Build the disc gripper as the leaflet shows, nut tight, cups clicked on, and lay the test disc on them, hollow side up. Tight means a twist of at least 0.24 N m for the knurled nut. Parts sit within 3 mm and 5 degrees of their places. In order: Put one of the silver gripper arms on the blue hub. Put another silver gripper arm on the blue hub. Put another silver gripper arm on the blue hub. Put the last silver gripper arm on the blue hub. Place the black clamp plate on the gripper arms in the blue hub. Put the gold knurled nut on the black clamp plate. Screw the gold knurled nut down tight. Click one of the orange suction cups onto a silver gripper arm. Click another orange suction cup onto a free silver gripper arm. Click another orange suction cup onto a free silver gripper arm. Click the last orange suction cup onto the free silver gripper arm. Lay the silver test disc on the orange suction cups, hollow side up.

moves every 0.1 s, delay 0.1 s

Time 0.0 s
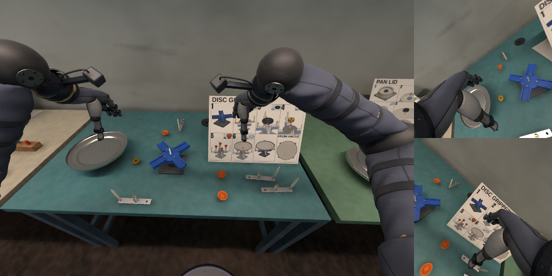C542 R530567345500600500497500600096t515488623i521606624m504606625r487607622l472604602e604553309 L429564344500600500504500400096t515512623i521394624m504394625r487393622l472396602e382570285 E497542

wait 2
Li501500500r500511501l500502501
Li502500500m501500500r500542494l502524507
Li502500500m502500500r502563467l506554496
Lr503549448l507560468
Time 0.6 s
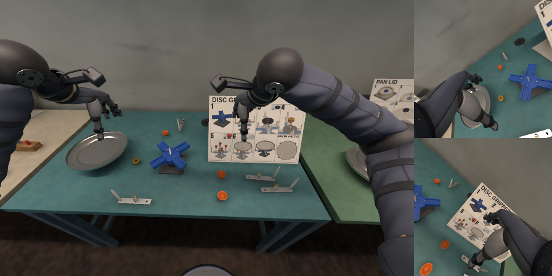C542 R530567345500600500497500600096t515488623i521606624m504606625r487607622l472604602e604553309 L429564344500600500504500400096t515512623i523395624m505394625r487425619l473413608e382570285 E497542

Lr502521458l505536455
Ll501510466
hold
Lr500500498l500498495
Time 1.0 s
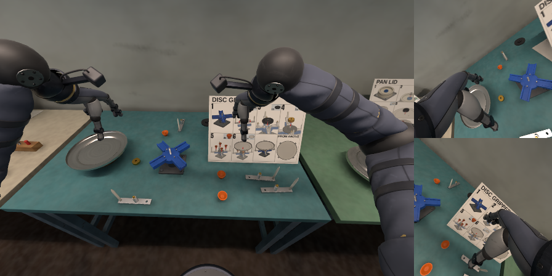C542 R530567345500600500497500600096t515488623i521606624m504606625r487607622l472604602e604553309 L429564344500600500504500400096t515512623i523394624m506394625r490461570l478462563e382570285 E497542

Lr500500498l500499497
Ri501500500r500489501l500498501 Lr500500498l501500498
Ri502500500m501500500r500458494l502476507 Lr500500498
Rm502500500r502437467l506446496
Rr503451448l507440468
